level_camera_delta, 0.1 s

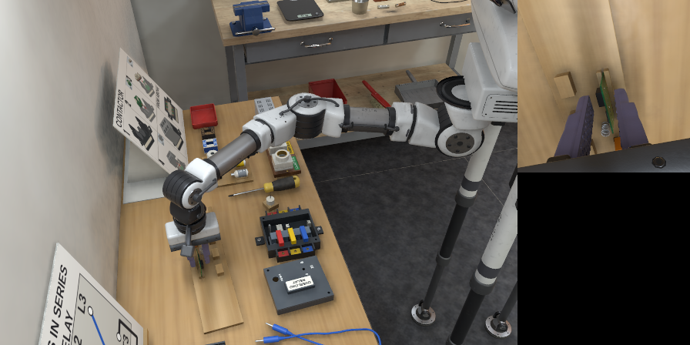R -188 872 682, 0 100 -1, -96 0 -26, 23. Base. Camera 926, -4 67 74, 100 6 0

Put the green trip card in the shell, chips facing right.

R500512500500500500477 B500500500
